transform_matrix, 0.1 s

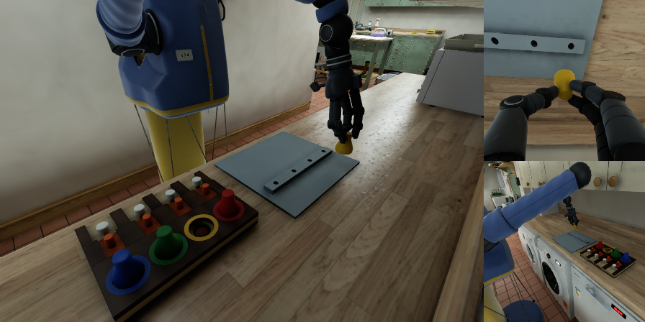R 834 63 1022, 32 7 -94, -6 100 5, 16, tips 0 -21 176, 15 18 178, -15 17 178. Camera 1090 -551 1310, -63 55 -54, 65 76 1
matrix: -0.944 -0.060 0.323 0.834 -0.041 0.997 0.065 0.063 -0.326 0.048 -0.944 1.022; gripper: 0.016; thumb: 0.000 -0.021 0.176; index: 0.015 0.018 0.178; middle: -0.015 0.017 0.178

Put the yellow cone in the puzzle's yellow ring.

matrix: -0.947 -0.060 0.317 0.817 -0.043 0.997 0.060 0.028 -0.320 0.044 -0.947 1.057; gripper: 0.001; thumb: 0.000 -0.013 0.173; index: 0.015 0.011 0.176; middle: -0.015 0.011 0.176
